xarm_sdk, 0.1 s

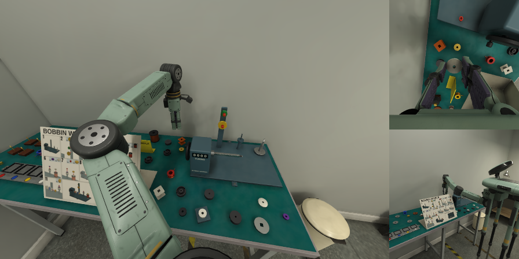R 787 183 189, 1 -1 -100, -96 -27 -1, 34. Base. Camera 243 12 555, 80 11 -58, 14 -99 0
arm.set_servo_cartesian([786.7, 183.4, 188.9, -179.7, -0.4, -74.4])
arm.set_gripper_position(240)
base.move(0.0, 0.0, 0.0)

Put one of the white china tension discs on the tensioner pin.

arm.set_servo_cartesian([783.7, 175.9, 190.9, -179.7, -0.4, -74.4])
arm.set_gripper_position(186)
base.move(0.0, -0.1, 0.0)
